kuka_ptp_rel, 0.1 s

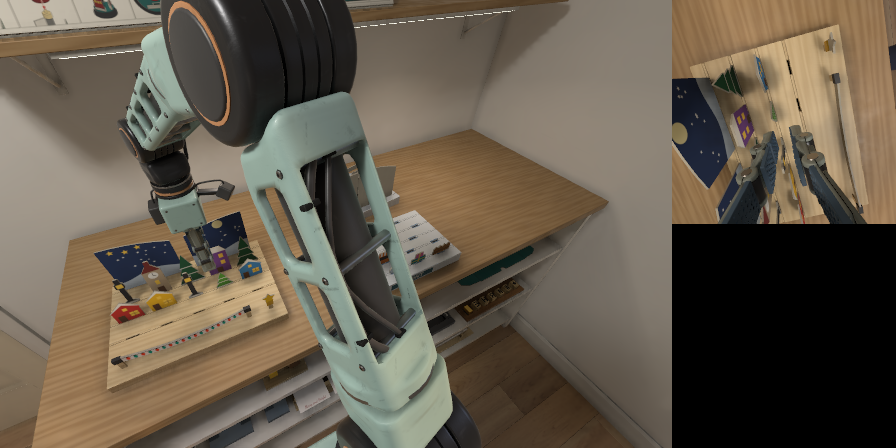R joints -13 24 7 98 -3 58 -69, 497 153 146, 0 0 -100, -100 0 0, 18. Torso joints 344. Base. Head -27 43. Camera -6 98 636, 66 -33 -68, -45 -89 0

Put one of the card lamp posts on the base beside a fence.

PTP_REL {A1 -1.16, A2 1.17, A3 0.25, A4 -1.72, A5 -0.28, A6 0.55, A7 1.43}
